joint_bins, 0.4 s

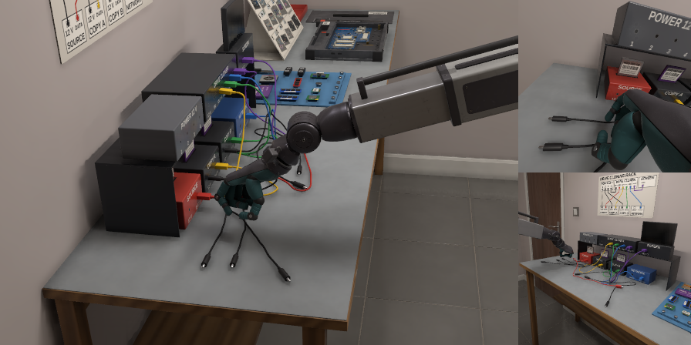R joints -20 74 152 2 -32 37, 744 288 49, 5 43 -90, 99 -17 -3, 5, tips 17 31 104, 18 65 105, 6 36 87, -8 32 79, -18 32 70. Torso joints 697. Base. Camera 180 1363 777, 38 -80 -46, -91 -41 -4

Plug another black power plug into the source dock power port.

123 129 133 182 114 41 14 128 128 128 128 128 128 128 128 128 128 128 128 128 128 128 128 128 128 128
